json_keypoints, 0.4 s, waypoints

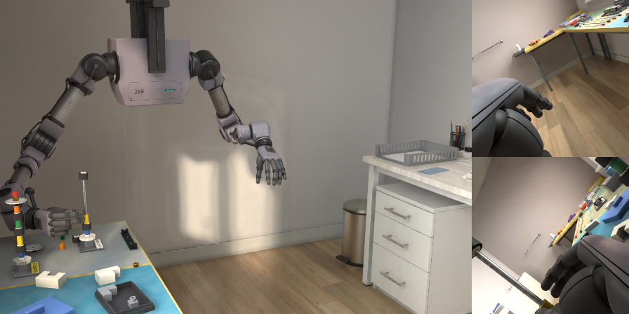R 507 -370 866, 21 98 3, 98 -21 7, 22, tips 15 28 124, 22 65 126, 5 65 125, -12 41 60, -27 38 54. L 402 307 861, 21 -17 -96, -97 4 -22, 96, tips 15 12 123, 26 -105 124, 5 -106 125, -16 -106 122, -40 -102 103. Base. Camera 2037 -574 1379, -88 41 -22, 42 91 0
{"right": {"points": [482.0, -487.4, 862.0, 486.5, -365.7, 864.6, 527.4, -374.5, 867.4], "thumb": [15.0, 28.3, 124.2], "index": [22.1, 65.4, 125.6], "middle": [5.0, 65.1, 124.8], "ring": [-11.5, 40.7, 59.5], "little": [-27.3, 38.4, 54.4]}, "left": {"points": [377.2, 328.0, 976.5, 345.9, 309.6, 848.2, 458.9, 304.8, 873.8], "thumb": [15.0, 12.0, 123.1], "index": [25.9, -105.4, 124.4], "middle": [5.0, -106.2, 125.3], "ring": [-16.1, -106.3, 121.7], "little": [-39.7, -102.0, 103.2]}, "base": [0.0, 0.0, 0.000]}

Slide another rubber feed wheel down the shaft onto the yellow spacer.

{"right": {"points": [480.6, -500.0, 866.3, 480.2, -377.3, 868.4, 530.8, -388.1, 871.7], "thumb": [14.9, 23.3, 124.3], "index": [22.6, 70.5, 125.6], "middle": [5.0, 70.7, 124.8], "ring": [-11.5, 39.9, 64.9], "little": [-27.2, 37.9, 58.8]}, "left": {"points": [378.6, 328.0, 976.4, 346.1, 310.3, 848.4, 459.4, 305.3, 872.9]}, "base": [0.1, -0.1, 0.000]}
